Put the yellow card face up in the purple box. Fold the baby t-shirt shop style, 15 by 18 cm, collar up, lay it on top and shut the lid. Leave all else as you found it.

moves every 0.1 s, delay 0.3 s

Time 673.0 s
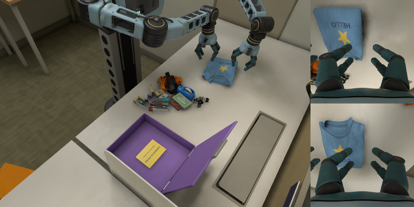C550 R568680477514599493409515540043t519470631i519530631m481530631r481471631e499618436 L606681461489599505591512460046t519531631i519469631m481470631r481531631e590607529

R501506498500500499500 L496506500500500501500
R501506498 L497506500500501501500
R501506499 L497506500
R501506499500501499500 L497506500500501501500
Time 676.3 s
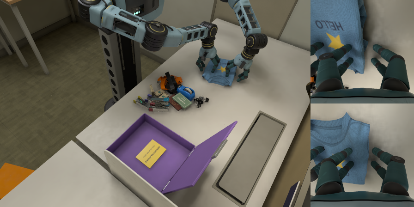C550 R572698475517598492411519541043t519470631i519530631m481530631r481471631e498626440 L603698461483598508589519459046t519531631i519469631m481470631r481531631e588616523

R499501500 L499501501
R499502501 L499502502
R499503501 L499503502
R500503501t500502500i500498500m500498500r500502500 L498503502500500501500t500499500i500502500m500501500r500499500
R501503500499500499500t500507498i500489498m500489498r500511498 L497503502t500492499i500513498m500512498r500488498
R502503499499500498500t500514496i500479494m500479494r500521494 L497503502501500502500t500483496i500527492m500526493r500474493
Rt500522492i500468487m500468487r500532487 L497502502501500502500t500474491i500538483m500538483r500462483
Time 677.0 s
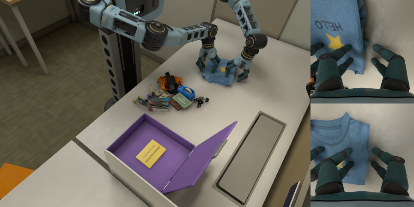C550 R572699475517598492411519541043t519470631i519530631m481530631r481471631e499627441 L603699461483598508589519459046t519531631i519469631m481470631r481531631e588616523

R501500499499500497500t500522492i500470486m500470486r500531486 L497500501501500502500t500502502i500497502m500496502r500505502
R500499500t500513497i500485495m500486495r500518493 L497499501501500502500t500510504i500486505m500482506
R500499500499500498500t500506499i500494499m500493498r500514495 L497500501501500502500t500512506i500484506m500482507r500518507
R501500499499500498500t500501501i500500502m500499501r500506499 L496501501501500502500t500503502i500490503m500487504r500507503
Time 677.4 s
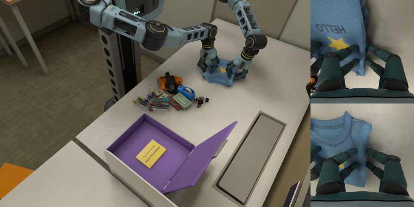C550 R573700475519598491411521541011t519483628i519511626m481511626r481486627e499627442 L602700462481598509589521459011t519515627i519488627m481491626r481508625e588617523

R501501499499500497500t500495503i500509504m500507504r500497502 L496502502501500502500t500500501i500501500m500501500r500499500
R502502498t500492503i500514505m500512505r500491503 L496502502501500503500t500489496i500520493m500520493r500483494
R502501498499500498500t500494503i500511504r500492503 L495502502501500503500t500480492i500534485m500534485r500470487
R502500498499500498500t500496502r500493503 L496500501501500503500t500476488i500539478m500539478r500464480
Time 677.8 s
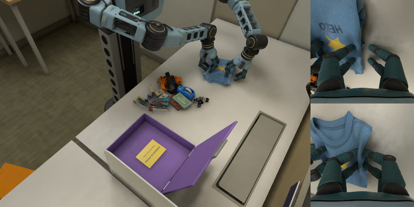C550 R573700475521597490412523541002t519488628i519506626m481508626r481489628e499627441 L602699462479597510588523459032t519522631i519474632m481474632r481522631e587617523

R501501499499500498500t500498502i500504502m500506503r500495503 L497499501t500485494i500524488m500523488r500478489
Rt500498501m500506503 Lt500493498i500513495m500515494r500486494
R500502499499500499500i500503502 Lt500499501i500504500m500506499r500495499
Rm500506502r500499500 Lt500501502i500499501m500501501r500500501
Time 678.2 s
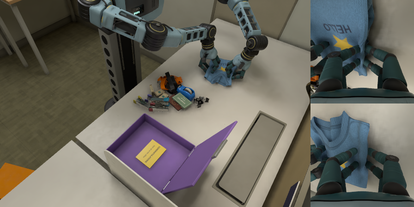C550 R574700474524597489412526541018t519482631i519516630m481515629r481482631e499627441 L601700462476597511588526460001t519510627i519492626m481491627r481508626e587618522

Rt499500500m500506502 Lt500502501i500498501m500499501r500501501
Rt500501500i500503501m500506502r500500499 Lt500501501i500497501m500499501r500501501
Rm500507502 Lt500501501i500497502m500498501r500502501
Rr500501499 Lt500501501r500502501
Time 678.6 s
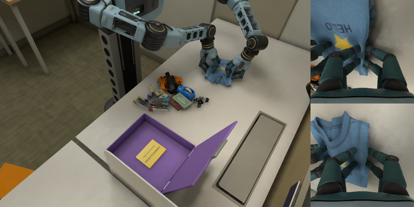C550 R575699474525596488413528540021t519480632i519517631m481516630r481480632e499627441 L600699463475596511587527460004t519512629i519492628m481490629r481509628e587618522

Rt500501499 Li500497502m500498501r500502501
hold
Rm500507502r500501500 Lr500501501
Rm500508503
Ri500503501 Lm500499501
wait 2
Rm500509503 Lm500499500
hold
Rt500504499i500494498m500496499r500507498 L499501500500500501500t500497499i500504499m500505498r500494498
R499503500499500499500t500512496i500481493m500482493r500519493 Lt500491497i500513495m500514494r500486494
R499502500499500498500t500520491i500469484m500470484r500530484 L499501500501500502500t500484493i500523488m500524487r500476487
R500500501499500497500t500522488i500467479m500467479r500532479 L499501501t500479488i500531479m500531479r500469479
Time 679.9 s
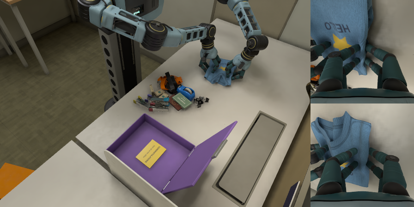C550 R575699474525596489413528540020t518482631i519518631m481517631r481482631e499627441 L601699463475596512587527460009t519513630i519489630m481488630r481513630e587618522

R500499500498500497500r500530480 L498501501t500480489i500531479m500531479
R501500499498500497500t500519490 L498501501500500501500t500480489r500469479
R501500499499500497500 L498502501
R501501499499500497500 L498502500500500501500
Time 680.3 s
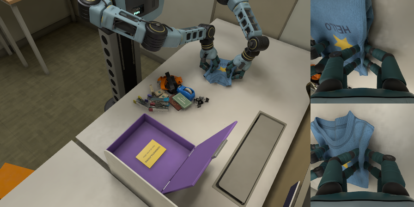C550 R575700474527595488413530540001t518490628i519507628m481508628r481490628e498627440 L600700463473596512587529460001t519509629i519492629m481492629r481508629e587618521

L498502500501500501500
hold
hold
R500501500
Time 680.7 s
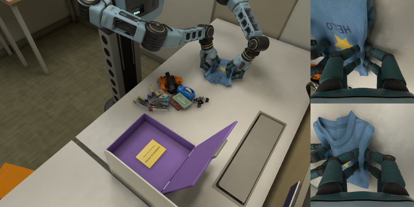C550 R576700474530594486414533540001t518490628i519507628m481508628r481490628e498627440 L600700463472595513586530460001t519509629i519492629m481492629r481508629e587619521

hold
L498502501
R499501500
hold
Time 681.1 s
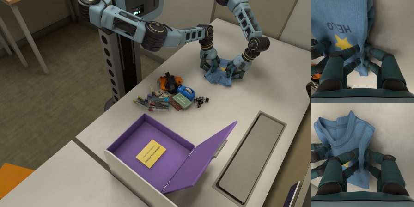C550 R576700474531594486415534540001t518490628i519507628m481508628r481490628e498627440 L600700463472595513586531460001t519509629i519492629m481492629r481508629e586619520

R500502499
hold
R499501500
R499501500i500472481
hold
L498503501
R499502500
L499502501
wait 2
R500499500499500501500 L499499501498500500500
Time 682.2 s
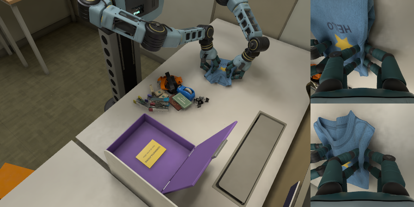C550 R576700474531594486415534540001t518490628i519507628m481508628r481490628e498627440 L600700463472595513586531460001t519509629i519492629m481492629r481508629e586619520

R500497500498500501500 L499495501496500500500
L499492501495500500500
R499498501 L499491501495500500500
L499492501
hold
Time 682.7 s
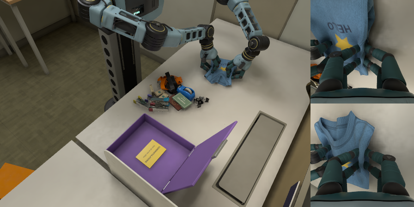C550 R576700474530594485414534539001t518490628i519507628m481508628r481490628e499627441 L600699463472595511586530459001t519509629i519492629m481492629r481508629e587619521

hold
hold
hold
hold
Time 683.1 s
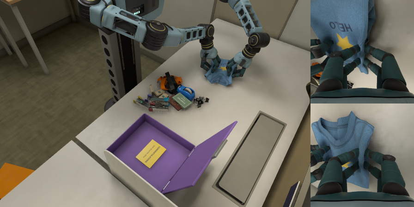C550 R576699474530594484414534539001t518490628i519507628m481508628r481490628e499626441 L600697463472596508586529458001t519509629i519492629m481492629r481508629e588617525

hold
R498495500501499500500 L499498500501499500500
R498491500 L499496500502499499500
R498488500502499500500 L499494500503498499500
R499487499501499501500 L498493501503498499500
R498486499500497502500 L498491501501497499500
R498485498499496504500 L499488502498496499500
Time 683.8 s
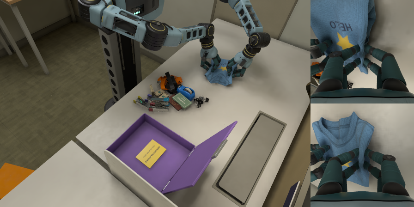C550 R576698474530594485414533539001t518490628i519507628m481508628r481490628e499626440 L601696463472596509587529459001t519509629i519492629m481492629r481508629e588617524

R497485497498496505500 L499485502496495499500
R498485497497496505500 L499484502495495500500
R497485497496495505500 L499485502495495500500
R497485497497495505500 L499485501495496500500
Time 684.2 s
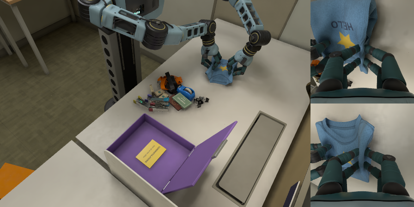C550 R576693473528595486412531536001t518490628i519507628m481508628r481490628e499624439 L600693463473596508588528463001t519509629i519492629m481492629r481508629e588615525

L499489501497497500500
R498494499499499502500
hold
R499499500r500530480
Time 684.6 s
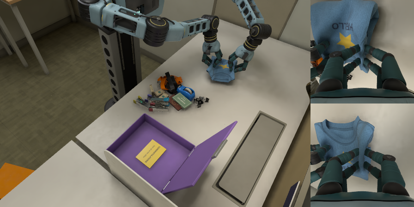C550 R575688472523596484408526530001t519490628i519507628m481508628r481490628e500621440 L601688464473596501590526466001t519509629i519492629m481492629r481508629e590613531

hold
hold
hold
hold
R498500499
